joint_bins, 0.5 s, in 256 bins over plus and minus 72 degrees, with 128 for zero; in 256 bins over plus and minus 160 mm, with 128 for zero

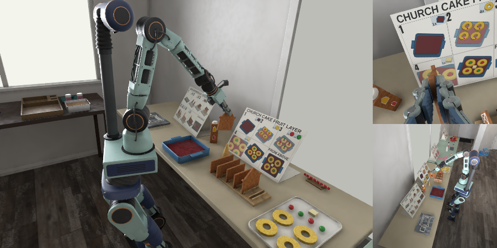R joints 13 6 32 128 -48 7 -133, 542 155 295, 65 18 -74, 28 -96 1, 7. Torso joints 386. Base. Camera -36 -967 731, 27 88 -38, 96 -27 3

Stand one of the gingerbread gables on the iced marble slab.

132 129 138 124 141 139 118 0 127 128 128 128
